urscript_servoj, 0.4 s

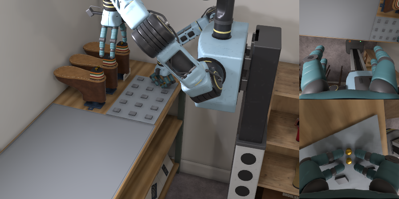R joints 32 83 -68 98 -103 55 45, 358 -452 -7, 0 0 -100, -89 45 0, 20, tips 19 -18 109, 19 18 109, -19 18 109, -19 -18 109. L joints 149 33 -116 94 -42 99 -37, 404 138 485, 0 0 -100, 0 -100 0, 112, tips 19 66 131, 19 -66 131, -19 -66 131, -19 66 131. Torso joints 714. Base. Camera -43 1357 1088, 21 -82 -54, -97 -26 2
servoj([0.5633, 1.4435, -1.1942, 1.7189, -1.8047, 0.9679, 0.7875]) # right
rq_move(210) # right
set_thumb([0.019, -0.018, 0.109]) # right
set_index([0.019, 0.018, 0.109]) # right
set_middle([-0.019, 0.018, 0.109]) # right
set_ring([-0.019, -0.018, 0.109]) # right
servoj([2.6044, 0.5760, -2.0269, 1.6337, -0.7387, 1.7208, -0.6522]) # left
rq_move(0) # left
set_thumb([0.019, 0.066, 0.131]) # left
set_index([0.019, -0.066, 0.131]) # left
set_middle([-0.019, -0.066, 0.131]) # left
set_ring([-0.019, 0.066, 0.131]) # left
set_torso([0.714])
set_base([0.000, 0.000, 0.0000])

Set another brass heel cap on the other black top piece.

servoj([0.5609, 1.4367, -1.1959, 1.7106, -1.8088, 0.9639, 0.7870]) # right
rq_move(232) # right
set_thumb([0.019, -0.013, 0.109]) # right
set_index([0.019, 0.013, 0.109]) # right
set_middle([-0.019, 0.013, 0.109]) # right
set_ring([-0.019, -0.013, 0.109]) # right
servoj([2.6033, 0.5740, -2.0269, 1.6314, -0.7387, 1.7211, -0.6528]) # left
set_base([0.000, 0.000, 0.0001])
